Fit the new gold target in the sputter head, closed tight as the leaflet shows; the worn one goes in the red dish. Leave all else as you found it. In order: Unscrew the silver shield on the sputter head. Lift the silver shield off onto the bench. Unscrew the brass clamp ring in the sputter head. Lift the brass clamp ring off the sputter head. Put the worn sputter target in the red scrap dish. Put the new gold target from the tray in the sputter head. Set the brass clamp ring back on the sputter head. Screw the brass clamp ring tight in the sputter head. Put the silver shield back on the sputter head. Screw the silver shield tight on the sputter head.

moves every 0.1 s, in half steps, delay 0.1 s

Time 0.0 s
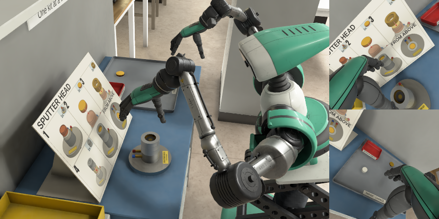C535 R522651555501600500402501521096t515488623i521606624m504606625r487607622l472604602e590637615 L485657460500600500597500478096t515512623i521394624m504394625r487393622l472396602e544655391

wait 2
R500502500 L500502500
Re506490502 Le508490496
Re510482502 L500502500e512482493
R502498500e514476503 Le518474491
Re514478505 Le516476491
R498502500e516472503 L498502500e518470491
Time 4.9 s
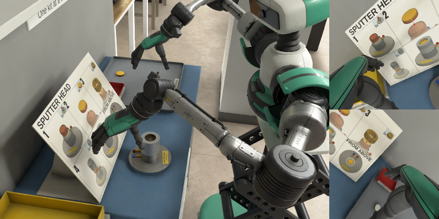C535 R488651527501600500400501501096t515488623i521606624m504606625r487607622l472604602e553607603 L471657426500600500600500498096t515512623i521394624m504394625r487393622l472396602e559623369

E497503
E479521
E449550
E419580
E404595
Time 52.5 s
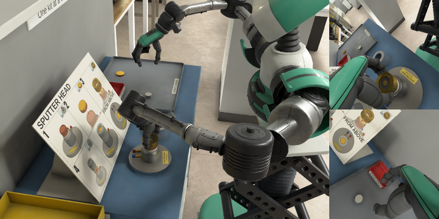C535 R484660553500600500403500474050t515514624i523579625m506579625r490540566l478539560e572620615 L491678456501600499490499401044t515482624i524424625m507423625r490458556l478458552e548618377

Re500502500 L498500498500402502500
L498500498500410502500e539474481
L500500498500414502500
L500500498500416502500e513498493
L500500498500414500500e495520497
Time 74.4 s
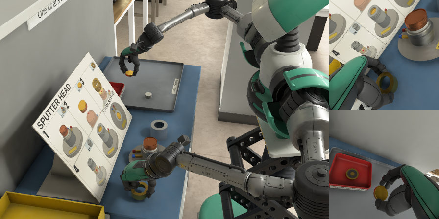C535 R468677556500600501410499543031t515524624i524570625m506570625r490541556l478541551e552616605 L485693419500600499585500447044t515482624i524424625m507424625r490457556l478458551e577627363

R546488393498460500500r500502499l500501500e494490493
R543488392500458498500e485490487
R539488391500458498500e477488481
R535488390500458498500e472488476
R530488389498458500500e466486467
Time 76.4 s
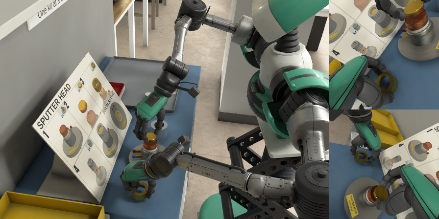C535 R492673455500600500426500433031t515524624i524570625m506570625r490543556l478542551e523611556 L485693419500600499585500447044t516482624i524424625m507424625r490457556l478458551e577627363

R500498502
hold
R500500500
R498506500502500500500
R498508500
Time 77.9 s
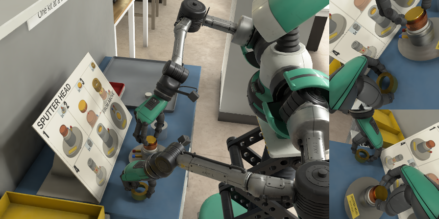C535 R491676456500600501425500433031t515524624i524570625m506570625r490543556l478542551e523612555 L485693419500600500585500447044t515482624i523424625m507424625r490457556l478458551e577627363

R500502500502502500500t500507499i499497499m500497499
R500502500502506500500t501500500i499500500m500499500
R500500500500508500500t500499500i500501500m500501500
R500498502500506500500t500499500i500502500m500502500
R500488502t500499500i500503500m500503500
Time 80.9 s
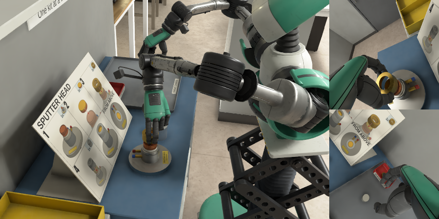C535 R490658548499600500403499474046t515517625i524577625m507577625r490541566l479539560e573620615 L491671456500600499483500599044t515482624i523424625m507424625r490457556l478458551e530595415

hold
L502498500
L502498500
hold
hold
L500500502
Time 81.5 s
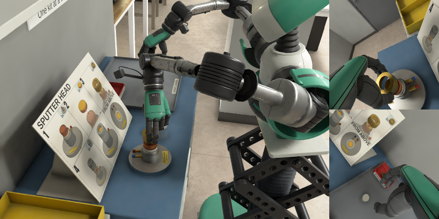C535 R490658548499600500403499474046t515517625i524577625m507577625r490541566l479539560e573620615 L491671456500600500483500599044t515482624i523424625m507424625r490457556l478458551e530595415

L498504502500500498500
L498508502
L500512500
L500512500
L502510500
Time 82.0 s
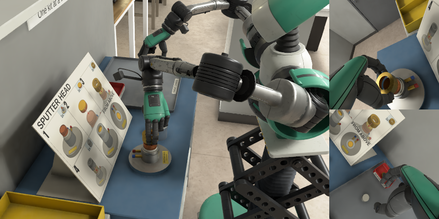C535 R490658548499600500403499474046t515517625i524577625m507577625r490541566l479539560e573620615 L491674456501600499483501599044t515482624i523424625m507424625r490457556l478458551e529596416

L502510500
L500510500
L500510500
L500508500
L500508500
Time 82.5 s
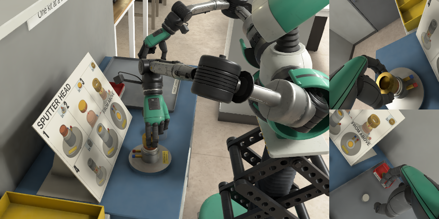C535 R490658548499600500403499474046t515517625i524577625m507577625r490541566l479539560e573620615 L491676456501600499483501599044t515482624i523424625m507424625r490457556l478458551e528597416

L500506500
hold
hold
L500502500500526500500
L500502500500556500500
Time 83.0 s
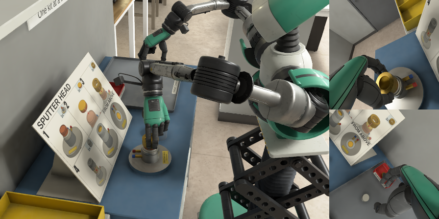C535 R490658548499600500403499474046t515517625i524577625m507577625r490541566l479539560e573620615 L491677456501600499489501599044t515482624i523424625m506423625r490457556l478458551e528597416

L502502500500582500500e522478468
L502502500500598500500
L500502498500606500500
L500502498500608500500e541492427
L500502500500608500500
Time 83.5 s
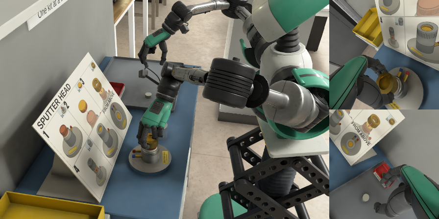C535 R490658548499600500403499474046t515517625i524577625m507577625r490541566l479539560e573620615 L491677456501600499567500574044t515483624i523424625m506424625r490457556l478458551e536593403

L500502500500606500500e549530401
L500502498502606500500e555564389
L500502498502608500500e564576391
L500502498500608502500e567576407
L498502498500606502500
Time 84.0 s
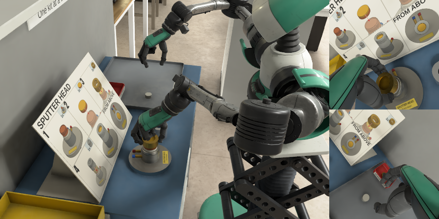C535 R490658548499600500403499474046t515517625i524577625m507577625r490541566l479539560e573620615 L491677456501600499599499488044t515483624i523424625m506424625r490457556l478458551e551607378

L498502498502596502500
L498502498502588500500
L498502498502584500500
L496502501502582500500e497528495
Re500496500 L496500501502582500500e484546500
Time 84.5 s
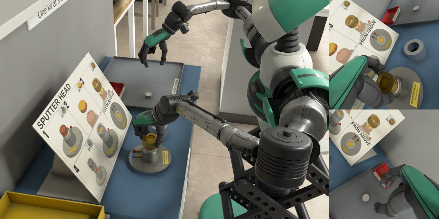C535 R490658548499600500403499474046t515517625i524577625m507577625r490541566l479539560e573620615 L491677456500600499561500421044t515483624i523424625m506424625r490457556l478458551e557615372

L498502498500590500500
L498502498502600500500
L498500500502606498500
L498500500502608498500t500471492i499515497
L498500500502608500500
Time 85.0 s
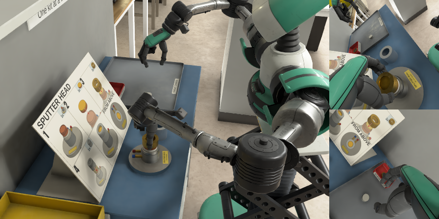C535 R490658548499600500403499474046t515517625i524577625m507577625r490541566l479539560e573619615 L491677456500600500479500402044t516483624i523424625m506424625r490457556l478458551e545622379

L498500502500608500500
L498500502500608498500e430502581
L498500502500608498500e439490584
L498500502500608498500
L500500502498606500500t500475494i499513497m500511497e456492578
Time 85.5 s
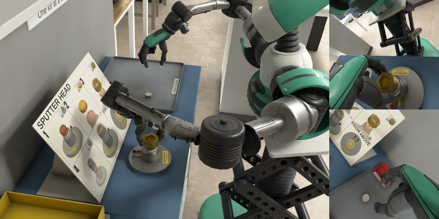C535 R490658548499600500403499474046t515517625i524577625m507577625r490541566l479539560e573619615 L491677456500600501405501470044t516482624i524423625m507423625r490457556l478458551e529623397

L500500502498588500500t500490498i499505499m500505499
L500500500498564498500t500501500i499500500m500499500
L500500500500536498500t500501500i500499500
Lt500501500i500499500m500499500
Lt500502500i500498500m500498500
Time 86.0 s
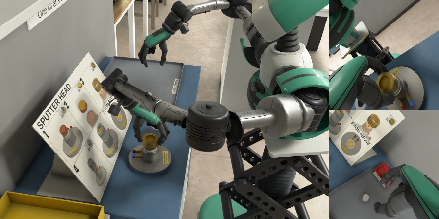C535 R490658548499600500403499474046t515517625i524577625m507577625r490541566l479539560e573619615 L491677457501600501400501509048t516485624i524421625m507422625r490457556l478458551e525622406

Lt500505500i500496500m500496500
L500500500t499506500i500494500m500494500r500500503l500501501
Lt499504500i500497500m500496500r500502506l501502505
L500500500498492500500t499501500m500499500r500504505l500501504e503490497
L500500500498472500500i500501500r500502505l500501503
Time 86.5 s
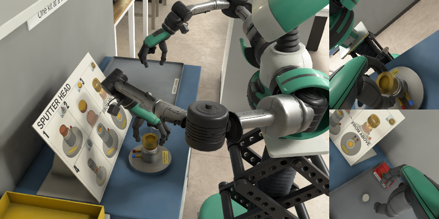C535 R490658548499600500403499474046t515517625i524577625m507577625r490541566l479539560e573619615 L491678456501600500400501507059t515490624i524416625m507416625r490459561l478460555e525622406

L500498500500446500500r500499503l500500502
L502498500502420500500r500499503
L502498498500402500500r500500502l501500502e536502432
L502498498500392500500
L500498500500392500500r500501501l500500502e558496419
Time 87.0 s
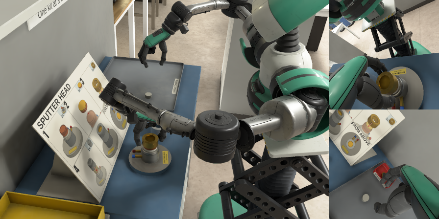C535 R490658548500600500403499474046t515517625i524577625m507577625r490541566l479539560e573619615 L491678456501600500420500440058t515490624i524417625m507417625r490459565l479461557e532622393

L500498500500392502500l500500502
L502498500500392502500r500500501
L502496500502392502500e573492432
L502498500502392500500
L502498500502396500500
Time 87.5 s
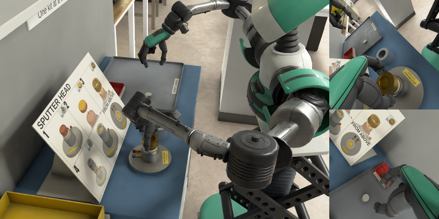C535 R490658548499600500403499474046t515517625i524577625m507577625r490541566l479539560e573619615 L490678456501600499503499400058t515490624i524417625m507417625r490460566l478461559e549620376

L502498502500402502500e550480468
L500498502500408502500
L500498502500412502500
L502500500500412502500
L500498500500410502500
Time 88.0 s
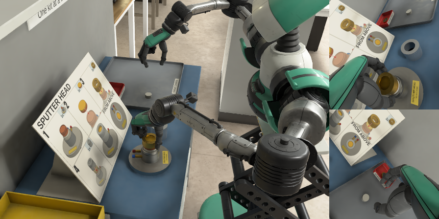C535 R490658548499600500403499474046t515517625i524577625m507577625r490541566l479539560e573619615 L491678456501600500581499441058t515490624i524417625m507417625r490460566l479461559e557617371

L500498500500408500500
L500498500498402500500
L500498500498396500500
L500498502498392500500e426468570
L500500502498392500500
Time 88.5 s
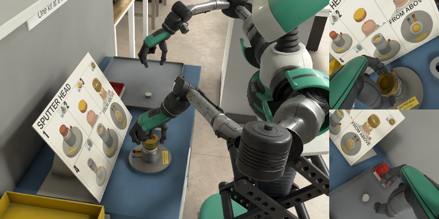C535 R490658548499600500403499474046t515517625i524577625m507577625r490541566l479539560e573619615 L491677456501600501596499526058t515490624i524417625m507417625r490460566l479461559e545612381

L500500500496392501500
L500498500496392499500e432490589
Re502494500 L502498502498392498500e445484590
L503500503498392498500e460458595
L502502502497392497500e474448592
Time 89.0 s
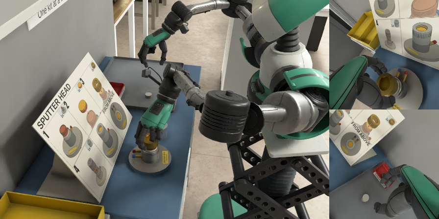C535 R490658548500600500403500474046t515517625i524577625m507577625r490541566l479539560e573619615 L491678456500600501542499591058t515490624i524417625m507417625r490460566l479461559e530606402

L500496502498400498500t500496500i500504500m500504500e485456577
L500496502500422498500t500490500i500510500m500510500e491470559
L502498500500448498500t500495500i500502500m500502500
L500496500500474498500t501487499i499505500m500505499r500500498l500500498
Lt502478496i498510499m499510497r500500497
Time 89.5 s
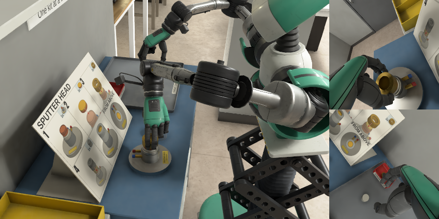C535 R490658548499600500403499474046t515517625i524577625m507577625r490541566l479539560e573619615 L491677456500600500483500598046t515483624i524422626m507421625r490460565l478461558e527600415

Lt503473494i498513498m499513497r500500497l501500497
Lm499513496r500500497
Lt502472493i499517497m500516496r500500497l501499498
Lr500500497l500499498
L502498498i499516497r500500497l500500498
Lt502471492l500500498
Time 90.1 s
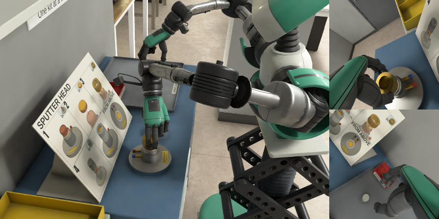C535 R490658548499600500403499474046t515517625i524577625m507577625r490541566l479539560e573619615 L491677456501600500483500599044t515482624i524423626m506423625r490460560l479460555e527600415

Lr500499497l500499498
hold
hold
L502498500500526500500m499514496r500499498l500499498e507486496
L502498500500556502500
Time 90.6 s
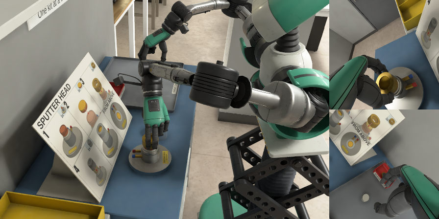C535 R490658548499600500403499474046t515517625i524577625m507577625r490541566l479539560e573619615 L491677456501600500484500599044t515483624i524424625m506423625r490459557l478459552e528599414

L502498498500582502500
L502498498500598500500m500514496r499499500e530480450
L502498498500606500500
L502498498500606500500e543488429
L500498498500606502500
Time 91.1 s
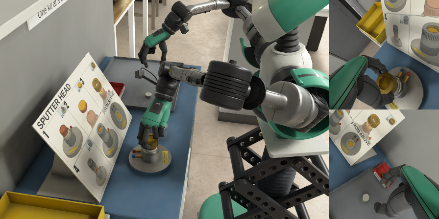C535 R490658548500600500403499474046t515517625i524577625m507577625r490541566l479539560e573619615 L491677456501600500560499580044t516483624i524424625m506423625r490457556l478458551e536595402

L500498498500608502500e554526404
L500498498500608502500
L500498498500606500500e563570398
L500498498500606500500
L499498496502606502500
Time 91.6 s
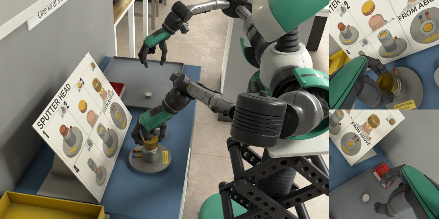C535 R490658548499600500403499474046t515517625i524577625m507577625r490541566l479539560e573619615 L491677456501600499600499498044t516483624i524424625m506423625r490457556l478458551e551607378

L500498498502598502500t500471492e550532456
L498498498502588502500
L498498498502582500500
L498498498502582500500e498540490
Re500498500 L498498498502584500500e485554497
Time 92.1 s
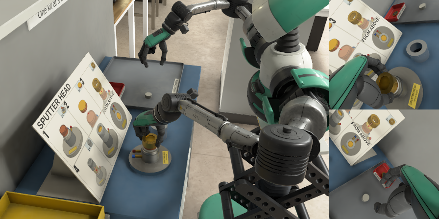C535 R490658548499600500403499474046t515517625i524577625m507577625r490541566l479539560e573619615 L491677456501600499567499426044t515483624i525424625m506423625r490457556l478458551e557614372

L497498497502588500500
L498498498502596500500
L498498498502602500500
L496498501502606498500
L496498501502608498500e428508563
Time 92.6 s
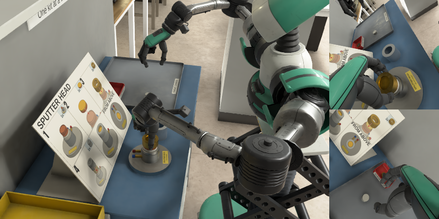C535 R490658548499600500403499474046t515517625i524577625m507577625r490541566l479539560e573619615 L491677456500600499490499401044t515482624i525423625m506423625r490457556l478458551e545622379

L498498500502608500500
L498498500500608500500
L498498502500606498500e440492581
L498498502500606498500
L498498502500606500500t500474494i498514498m501513497e456488578
